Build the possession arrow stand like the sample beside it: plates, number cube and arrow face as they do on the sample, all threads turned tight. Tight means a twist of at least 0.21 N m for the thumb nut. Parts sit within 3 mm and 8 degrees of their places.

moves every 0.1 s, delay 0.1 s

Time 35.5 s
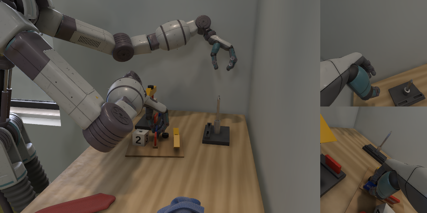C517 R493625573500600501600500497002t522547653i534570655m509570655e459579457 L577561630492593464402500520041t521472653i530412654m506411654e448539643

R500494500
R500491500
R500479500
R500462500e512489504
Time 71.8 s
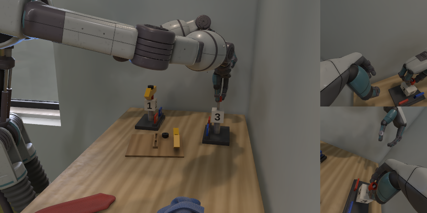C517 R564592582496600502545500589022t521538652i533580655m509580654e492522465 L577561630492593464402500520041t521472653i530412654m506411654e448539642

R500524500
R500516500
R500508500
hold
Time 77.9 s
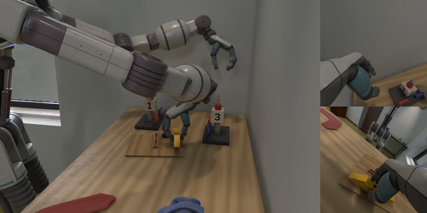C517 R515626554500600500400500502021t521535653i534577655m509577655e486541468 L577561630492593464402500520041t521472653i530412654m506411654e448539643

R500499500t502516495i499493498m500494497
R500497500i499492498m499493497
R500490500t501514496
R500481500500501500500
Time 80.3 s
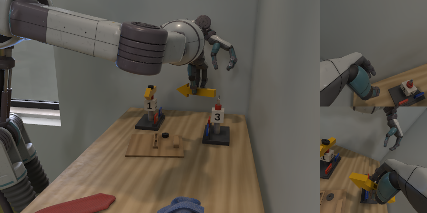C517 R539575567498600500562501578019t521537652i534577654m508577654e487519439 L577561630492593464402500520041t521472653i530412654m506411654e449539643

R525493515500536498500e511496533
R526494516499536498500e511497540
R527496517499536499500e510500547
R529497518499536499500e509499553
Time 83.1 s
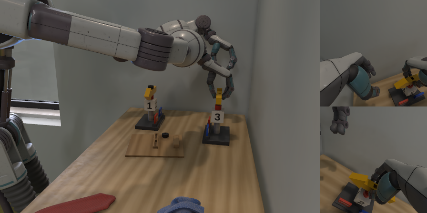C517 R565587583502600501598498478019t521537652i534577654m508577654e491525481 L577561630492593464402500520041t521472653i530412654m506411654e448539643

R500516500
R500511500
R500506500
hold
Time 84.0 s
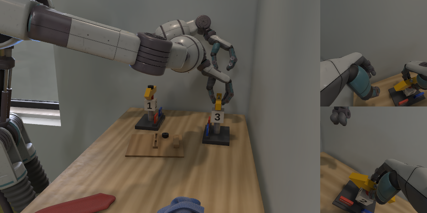C517 R565593583502600501598498478019t521537652i534577654m509577654e490528482 L577561630492593464402500520041t521472653i530412654m506411654e448539643

hold
Rt500499500i500501500m500501500
R500499500i500501500m500501500
R500493500t500497500i500503500m500503500
R500484500t500492500i500508500m500508500
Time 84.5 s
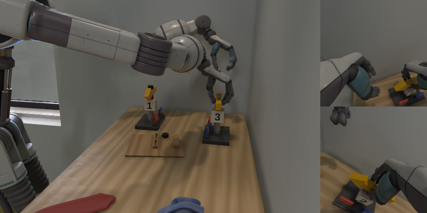C517 R565593583502600501598498478023t521535653i534579655m509579654e490528482 L577561630492593464402500520041t521472653i530412654m506411655e448539643

R499468500t500490500i500510500m500510500e505483497
R495457499500498500500t501494501i500508500e506477492
R478460497500489500500e505481475
R459476494499479501500e502491459
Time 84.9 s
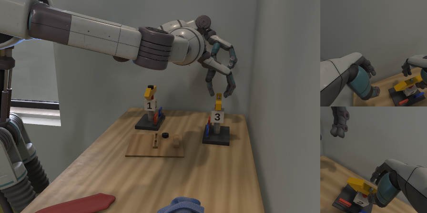C517 R564582583502600501598498479041t521526653i534588655m509589654e492522480 L577561630492593464402500520041t521472653i530412654m506411654e448539643

R449495492499472501500e499500450
R448505492500468501500e496504450
R451511493500466501500e493505452
R454515494500466502500e491505457
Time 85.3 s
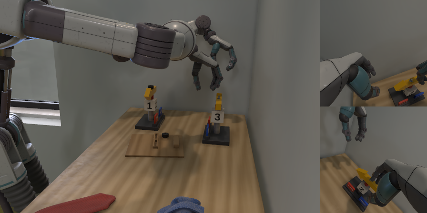C517 R546576580502600501599497515043t522526654i534589655m509590654e492521462 L577561630492593464402500520041t521472653i530412654m506411654e448539643

R458518495500466502500e491505463
R460519495500466502500e491505467
R462522494500466502500e492505471
R464525495500466502500e492504476
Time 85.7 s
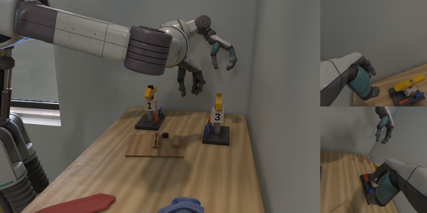C517 R528582578501600501581499559043t522526654i534589655m509590654e489522446 L577561630492593464402500520041t521472653i530412654m506411654e448539643

R466528495500466501500e493503481
R467531496500466501500e495503486
R468537496500466501500e497505492
R471543496500467502500e498509498
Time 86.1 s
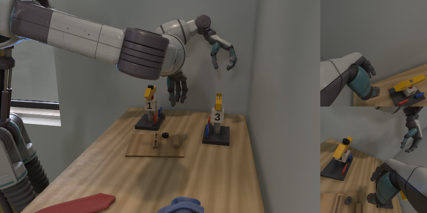C517 R512595575501600500539500592043t522526654i534589655m509590654e486524438 L577561630492593464402500520041t521472653i530412654m506411654e448539643

R479545497500470501500e498512504
R485545498500475501500e498516509
R491537499500483501500e498516509
R496525500500490501500e498512507
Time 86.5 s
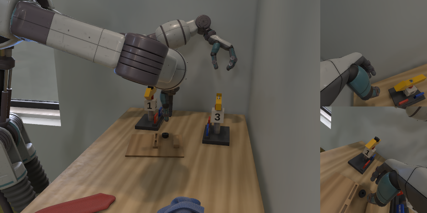C517 R504610574500600500503500600043t522526654i534589655m509590654e486528440 L577561630492593464402500520041t521472653i530412654m506411654e448539643

R500512500
hold
hold
R500500500
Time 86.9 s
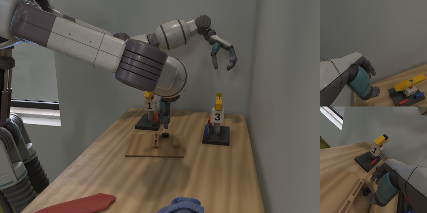C517 R503617574499600500494500600043t522526654i534589655m509590654e485531442 L577561630492593464402500520041t521472653i530412654m506411654e448539643

R500500500
R500505500
R500511500
R500518500
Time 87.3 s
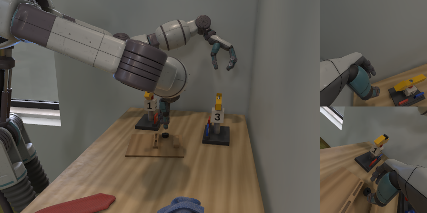C517 R503618574499600500494500600043t522526654i534589655m509590654e485531442 L577561630492593464402500520041t521472653i530412654m506411654e448539643

R500523500
R499526500
R500523500
R500515500e499505503
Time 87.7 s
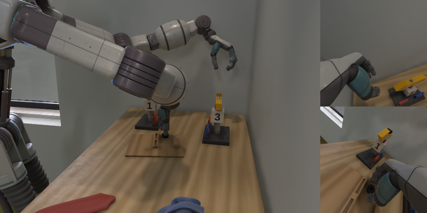C517 R503628574499600499494500600043t522526654i534589655m509590654e483538444 L577561630492593464402500520041t521472653i530412654m506411654e448539643

R500508500
R500503500
hold
hold
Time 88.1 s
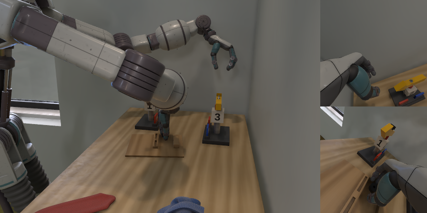C517 R503631574499600500494500600043t522526654i534589655m509590654e483538444 L577561630492593464402500520041t521472653i530412654m506411655e448539643

Rt500504500i500498500m500498500
Rt500507500i500495500m500495500
Rt500510500i500492500m500492500
Ri500490500m500490500
Ri500495500m500495500
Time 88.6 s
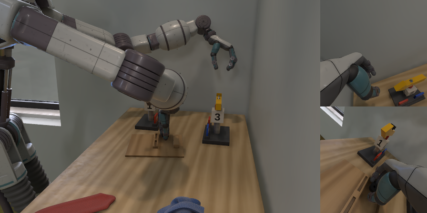C517 R503631574499600499494501600030t522533654i534583655m509583654e483538444 L577561630492593464402500520041t521472653i530412654m506411655e448539643

Rt500505500i500495500m500495500
Rt500505498i499499499m500499499
Rt501512497i499495499m500496498
Rt501519494i499493497m500493496
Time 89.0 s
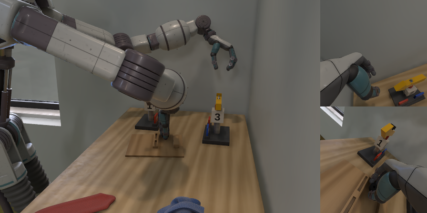C517 R503631574499600499494501600024t522535654i534579655m509580655e483538444 L577561630492593464402500520041t521472653i530412654m506411654e448539643

Ri499492498m500492497
Rt501518495i499491497m500491497
R500498500
R500495500
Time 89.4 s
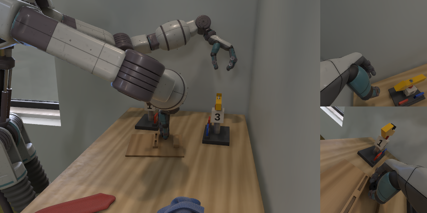C517 R503631574499600499494500600022t522537653i534579654m509580654e483538444 L577561630492593464402500520041t521472653i530412654m506411654e448539643

R501486500
R501476500
R503458501500498500500e506478494
R505443502500497500500e508470494
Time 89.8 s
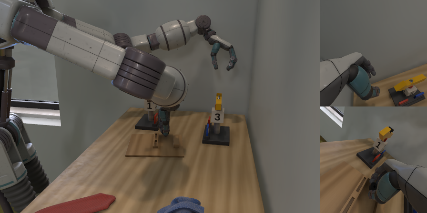C517 R503626574500600500495500600022t522537653i534579654m509580654e484536443 L577561630492593464402500520041t521472653i530412654m506411654e448539643

R513434502500496500500e509466497
R519436502500495501500e509469501
R529440504500494501500e509474507
R536445505500494501500e509478513
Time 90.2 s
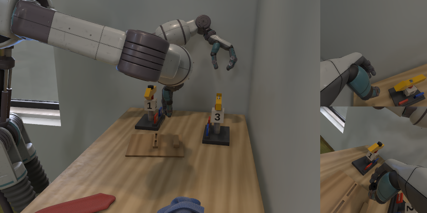C517 R508601575500600500489500599022t522537653i534579654m509580654e487523441 L577561630492593464402500520041t521472653i530412654m506411654e448539643

R545451506500493500500e509481520
R551458507500493500500e509485527
R556467508500494500500e510490535
R560474508500494500500e509492541
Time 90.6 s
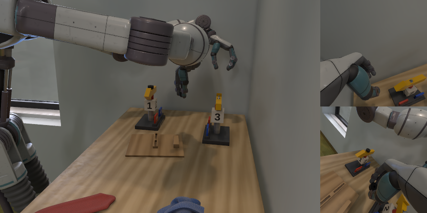C517 R525581577500600500479500598022t522537653i534579654m509580654e491515449 L577561630492593464402500520041t521472653i530412654m506411654e448539643

R563483508499494500500e508494550
R564490508499495499500e506495557
R557500508499496499500e503498558
R547508507e500499556
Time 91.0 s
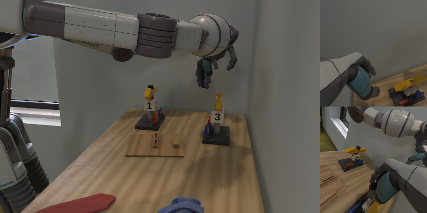C517 R553573581498600500470499595022t522537653i534579654m509580654e494513475 L577561630492593464402500520041t521472653i530412654m506411654e448539643

R530513504499499499500e498501542
R517513502e498502525
R507511500e498504511
R502510499e499504503
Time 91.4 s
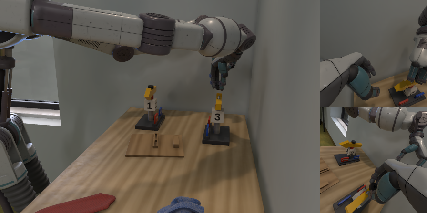C517 R564577583498600500469499595022t522537653i534579654m509580654e493514488 L577561630492593464402500520041t521472653i530412654m506411654e448539643

R501505499
R500504500500499499500
hold
hold
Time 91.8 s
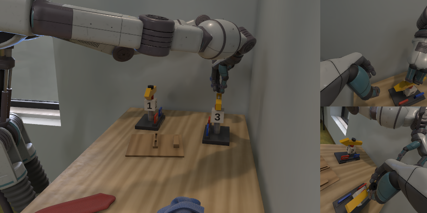C517 R564580582499600500468500595022t522537653i534579654m509580654e493515488 L577561630492593464402500520041t521472653i530412654m506411654e448539643

hold
hold
R500502500
R500504500
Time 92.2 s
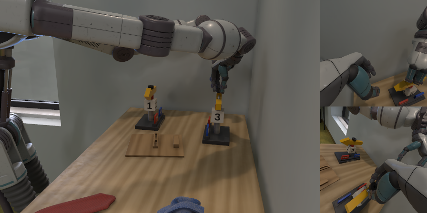C517 R564580583499600500468500595022t522537653i534579654m509580654e493515488 L577561630492593464402500520041t521472653i530412654m506411654e448539643

R500506500500501501500
R500507500
R500508500
R500507500
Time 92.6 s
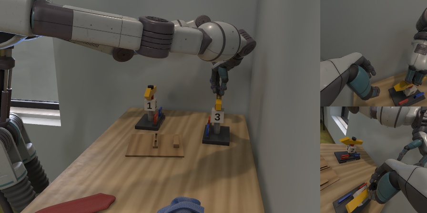C517 R564582583498600500469500595022t522537653i534579654m509580654e493516488 L577561630492593464402500520041t521472653i530412654m506411654e448539643

R500506500
hold
R500502500
hold
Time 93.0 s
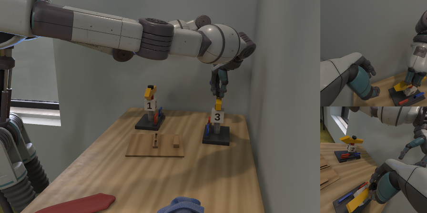C517 R564584583498600500469500595022t522537653i534579654m509580654e492517489 L577561630492593464402500520041t521472653i530412654m506411654e448539643

hold
hold
R500501500
R500503500t501515496i498493498m499492497
R500504500500500499500t501514496
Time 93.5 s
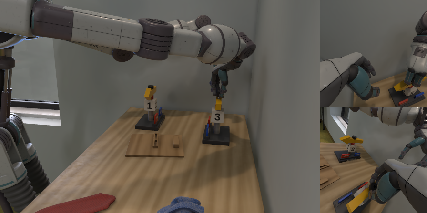C517 R564584582498600500469500595022t522537653i534579654m509580654e492518489 L577561630492593464402500520041t521472653i530412654m506411654e448539643

R500503500500501499500t501513497
R500501500500509499500t501513497i499494499m500494498
R501501500500519500500t501512497
R501501499500528500500e503497458
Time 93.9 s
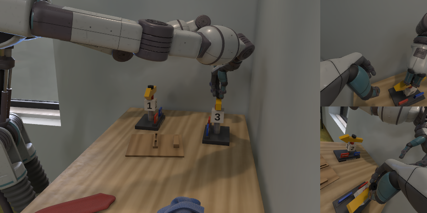C517 R564585583499600500477500597022t522536653i533579654m509579654e493519482 L577561630492593464402500520041t521472653i530412654m506411654e448539643

R501501499500532500500
R500501499501533500500
R500502500501532500500e502482469
R500501500501529499500t500512497
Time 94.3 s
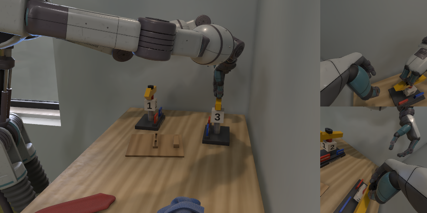C517 R564585583499600499520501598022t522536653i534579655m509579654e494514468 L577561630492593464402500520041t521472653i530412654m506411654e448539643

R500501500500527499500
R500501500500526500500
R501501500500526500500
R501501500500527500500
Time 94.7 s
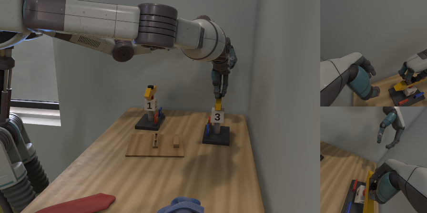C517 R564586583499600500556501583022t522536653i534579655m509579654e495505464 L577561630492593464402500520041t521472653i530412654m506411654e448539643

R500501500500528500500e501483505
R500501500500530500500
R500501500499533500500
R500502500499537500500e501496522
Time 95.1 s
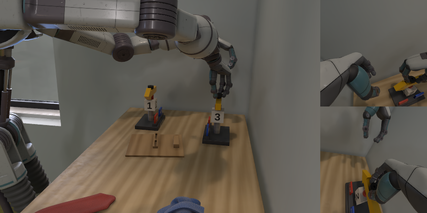C517 R564585583499600500581501559022t522536653i534579655m509579654e495500466 L577561630492593464402500520041t521472653i530412654m506411654e448539643

R500501500499542500500
R500501501499545499500e500500537
R500502501499546499500
R501501501499547500500e497505550
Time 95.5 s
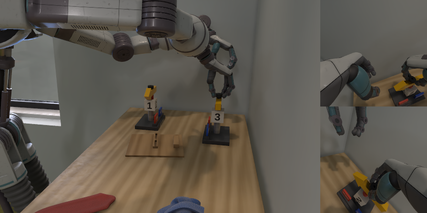C517 R564585583500600501600500498022t522536653i534579655m509579654e495500481 L577561630492593464402500520041t521472653i530412654m506411654e448539643

R501501501499546501500
R500501501498540500500
R500501500498532500500
R499501500499519501500
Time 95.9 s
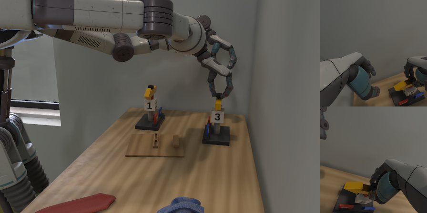C517 R564585583500600501584500446022t521536653i533578655m509579654e493503495 L577561630492593464402500520041t521472653i530412654m506411654e448539643

hold
R499501500499501500500
hold
hold
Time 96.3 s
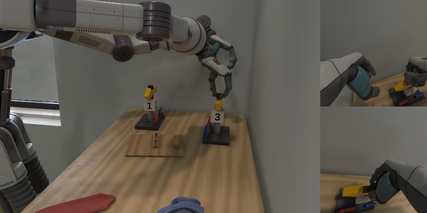C517 R564585583500600500574500433022t521536653i534578655m509579654e492505501 L577561630492593464402500520041t521472653i530412654m506411654e448539643

R500501500t501509498i500496499m500496499
Rt500503500i500499500m500499500
Rt500499500i500501500m500501500
R500501500500498501500e501496499
R500501500500491501500t500499500i500501500e503494489
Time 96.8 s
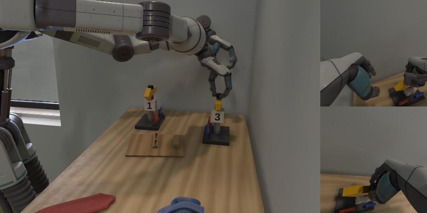C517 R564585583500600499574500433025t521534654i534580655m509580654e492505501 L577561630492593464402500520041t521472653i530412654m506411654e448539643

R500500500500482500500t500499500m500501500
R500500499501472500500t500497500i500503500m500503500
R500499499501466500500t500496500i499505500m500505500e506490460
R500499499501463500500i499504500
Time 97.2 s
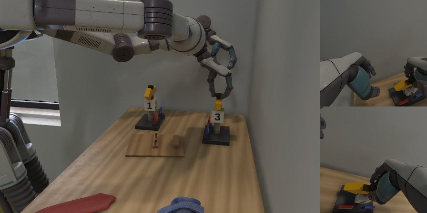C517 R564586583500600499588500452028t521533654i534581655m509582654e494503494 L577561630492593464402500520041t521472653i530412654m506411654e449539643

R500499499501463500500t500499500m500502500
R500501499501468501500i500501500e502496466
R500500500501475500500
R500499501501485500500
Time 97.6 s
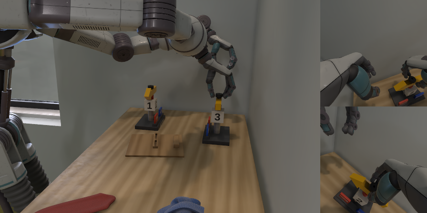C517 R564586583500600499600500500034t521530653i533585655m509585654e495500479 L577561630492593464402500520041t521472653i530412654m506411654e448539643

R500500500
hold
hold
R506500500
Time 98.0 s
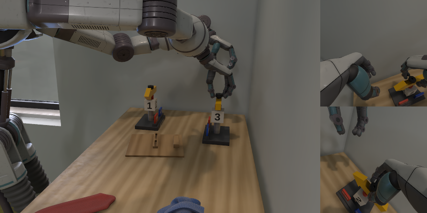C517 R564586583500600499599500513034t521531653i533585655m509585654e495500475 L577561630492593464402500520041t521472653i530412654m506411654e448539643

R510500502501500501500
R510500507
R508500512
R511501514500500499500t502507499
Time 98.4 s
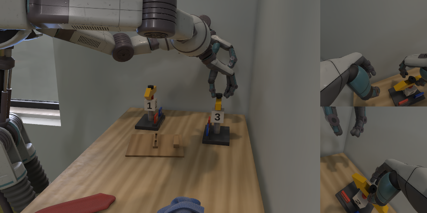C517 R567585584499600500599501513041t519524654i533585655m509585654e495501478 L577561630492593464402500520041t521472653i530412654m506411654e448539643

R515501511t503510499
R518501504t502512498e499501513
R519501496t499514498e499500507
R516501488t497512498e500500498
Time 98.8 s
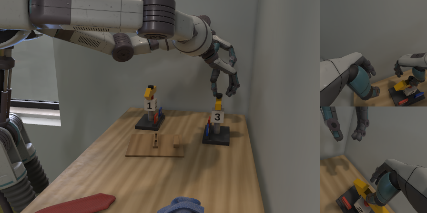C517 R572586589499600500599501513037t526528654i533585655m509585654e495502484 L577561630492593464402500520041t521472653i530412654m506411654e448539643

R511502484t495507498e501501491
R504501481t492503499
R498501481t492497500
R491501485t493492501
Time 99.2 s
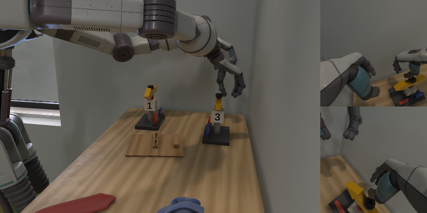C517 R576586584499600500599501513023t525542651i533585655m509585654e495502481 L577561630492593464402500520041t521472653i530412654m506411654e449539643

R486502490t495489502
R482501497t498489502
R482501503t501488502
R485501510t503490502e500496504
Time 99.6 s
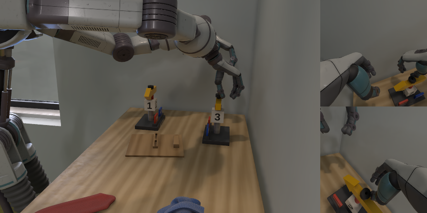C517 R571586579500600500599500513030t516535652i533585655m509585654e495501473 L577561630492593464402500520041t521472653i530412654m506411654e449539643

R489500515t504493502
R495499519t506496502
R501500518t508500501
R509501515t508504500
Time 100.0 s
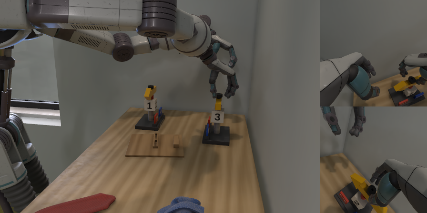C517 R567586584500600500599500514042t517522654i533585655m509585654e495501478 L577561630492593464402500520041t521472653i530412654m506411655e448539643

R514500511t506507499
R517500504t504510499
R517500497t501512498
R515501489t498511498
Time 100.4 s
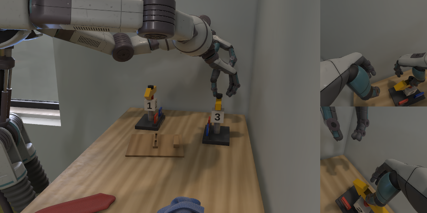C517 R571586589499600500599501513042t526523654i533585655m509585654e495502483 L577561630492593464402500520041t521472653i530412654m506411654e448539643

R512501484t494510498
R505501481t491505499e501496486
R499501480t489500500
R491502484t489494501
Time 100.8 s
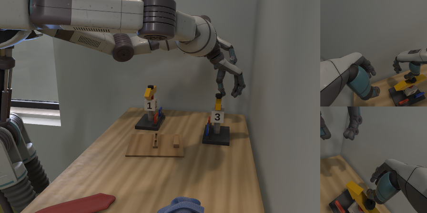C517 R576585583499600500599501513024t527541651i533585655m509585654e495501479 L577561630492593464402500520041t521472653i530412654m506411654e449539643

R485503489t492491502
R482502497t495488502
R482501503t499488502
R486500510t502491502
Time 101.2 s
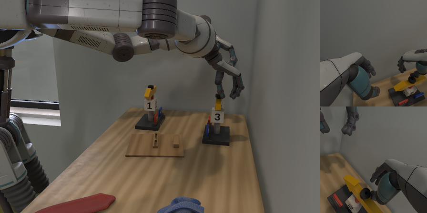C517 R571586579500600500599500513031t515534652i533585655m509585654e495501474 L577561629492593464402500520041t521472653i530412654m506411654e449539642

R488500514t504494502
R488500511t506496501e500496506
R488500505t508500500
R492500500t505503500
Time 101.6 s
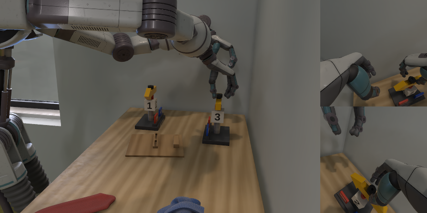C517 R566586583500600500599500513039t519526654i533585655m509585654e495500475 L577561630492593464402500520041t521472653i530412654m506411654e448539643

Rt502504500
hold
Rt500503499
R501500501
